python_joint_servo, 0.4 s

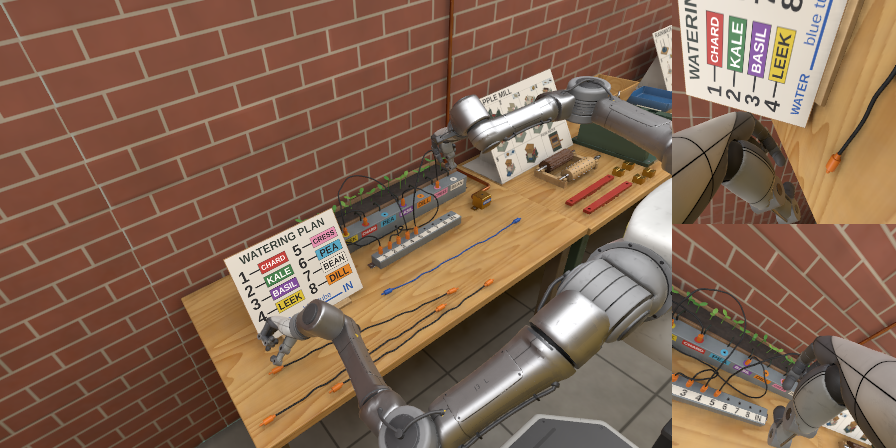R joints 89 37 -73 104 57 -100 95, 687 -39 341, 0 -11 -99, 97 -25 3, 12, tips 16 31 122, 18 71 124, 7 47 80, -11 43 71. L joints 10 59 -20 93 10 -56 14, 618 652 89, 6 66 -75, -100 9 0, 12, tips 16 -31 122, 18 -70 124, 7 -47 80, -11 -44 71. Torso joints 762. Base. Camera -105 800 1003, 70 -39 -60, -56 -82 -12
right.servo_j([1.557, 0.647, -1.271, 1.824, 0.997, -1.754, 1.652])
right.gripper.move(0.012)
right.move_thumb(0.016, 0.031, 0.122)
right.move_index(0.018, 0.071, 0.124)
right.move_middle(0.007, 0.047, 0.080)
right.move_ring(-0.011, 0.043, 0.071)
left.servo_j([0.182, 1.035, -0.349, 1.620, 0.170, -0.978, 0.250])
left.gripper.move(0.012)
left.move_thumb(0.016, -0.031, 0.122)
left.move_index(0.018, -0.070, 0.124)
left.move_middle(0.007, -0.047, 0.080)
left.move_ring(-0.011, -0.044, 0.071)
torso.move(0.762)
base.move(0.000, 0.000, 0.000)

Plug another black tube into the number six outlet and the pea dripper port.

right.servo_j([1.770, 0.500, -1.393, 1.773, 1.182, -1.766, 1.788])
right.move_thumb(0.016, 0.030, 0.122)
left.servo_j([0.184, 1.028, -0.353, 1.614, 0.163, -0.976, 0.251])
left.move_middle(0.007, -0.048, 0.080)
